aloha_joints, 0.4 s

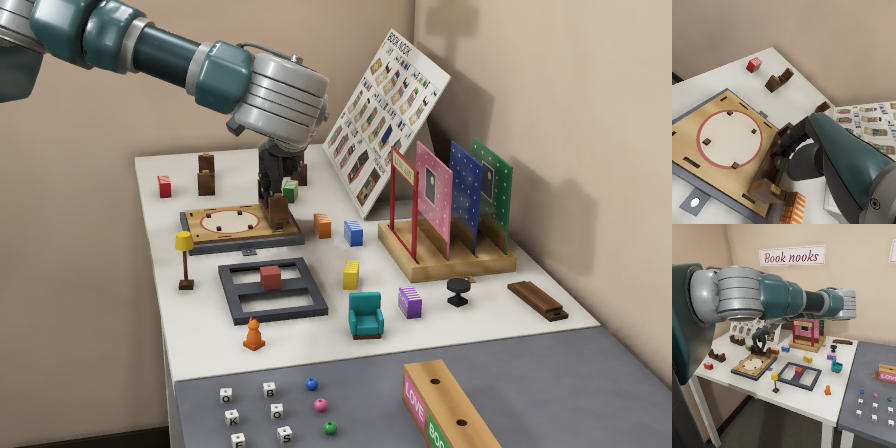R joints 62 57 -87 103 89 -37 -30, 494 -107 864, 1 4 -100, 39 92 4, 0, tips 15 39 124, 23 54 126, 6 53 126, -10 42 56, -22 42 51. Torso joints 746. Base. Camera -440 -1279 1462, 62 67 -40, 74 -68 1
[1.075, 1.000, -1.510, 1.806, 1.558, -0.646, -0.524, 0.00, 0.015, 0.039, 0.124, 0.023, 0.054, 0.126, 0.006, 0.053, 0.126, -0.010, 0.042, 0.056, -0.022, 0.042, 0.051, 0.746, 0.000, 0.000, 0.000]

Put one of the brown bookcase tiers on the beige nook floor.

[1.032, 1.009, -1.490, 1.789, 1.616, -0.592, -0.599, 0.00, 0.016, 0.048, 0.121, 0.023, 0.051, 0.124, 0.006, 0.048, 0.124, -0.011, 0.042, 0.057, -0.021, 0.041, 0.052, 0.746, 0.000, 0.000, 0.000]
